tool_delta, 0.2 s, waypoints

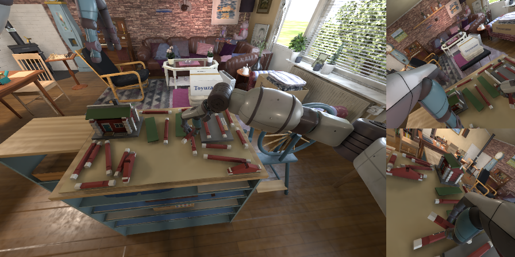R -8 463 484, 0 100 0, -84 0 55, 15, tips 21 41 153, 30 77 154, 6 77 155. L -248 85 433, 0 100 0, 11 0 -99, 119, tips 21 14 152, 30 -130 154, 6 -130 154. Base. Head -6 42. Camera 1415, 0 67 74, 100 0 0

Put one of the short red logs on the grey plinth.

R464474498500500532486t501517495i500489497m500494498 L500500500 B500500500
